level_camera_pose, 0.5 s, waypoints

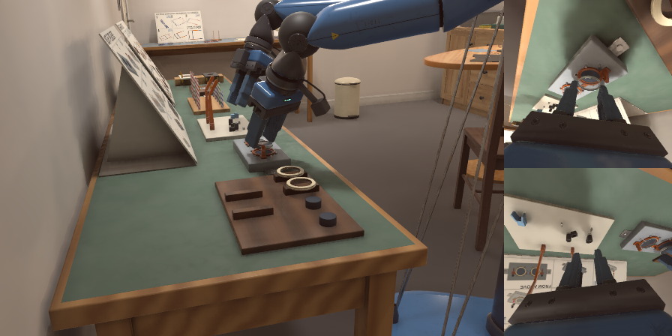R -45 219 1076, -39 87 -31, 62 0 -79, 26. L 8 249 853, -32 88 34, -73 0 -68, 38. Base. Camera 302, -1 35 94, 100 4 0
R489555519461587469562500421026 L502562463468588534427500432038 B500500500

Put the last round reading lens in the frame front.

L502565463468588534427500432034
